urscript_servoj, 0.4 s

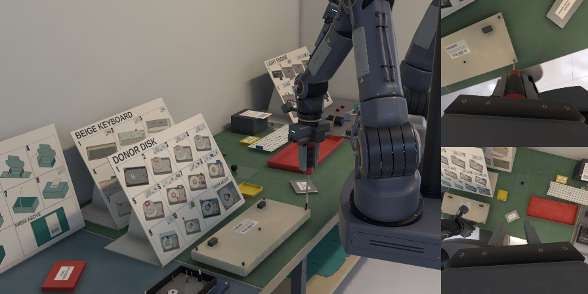R joints 52 -27 26 104 8 73 -39, 327 -328 463, 39 5 -92, 15 -99 1, 38. L joints -72 48 -27 112 10 40 6, 291 -78 171, 0 0 -100, -58 -82 0, 29. Torso joints 588. Base. Camera -45 1360 754, 36 -87 -34, -93 -37 -2
servoj([0.9051, -0.4725, 0.4485, 1.8172, 0.1358, 1.2665, -0.6841]) # right
rq_move(166) # right
servoj([-1.2481, 0.8335, -0.4634, 1.9532, 0.1816, 0.6931, 0.1045]) # left
rq_move(188) # left
set_torso([0.588])
set_base([0.000, 0.000, 0.0000])

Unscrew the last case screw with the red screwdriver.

servoj([0.9055, -0.4724, 0.4496, 1.8154, 0.1352, 1.2681, -0.6830]) # right
servoj([-1.0499, 0.7806, -0.2203, 1.9531, -0.1031, 0.6911, -0.6345]) # left
rq_move(254) # left
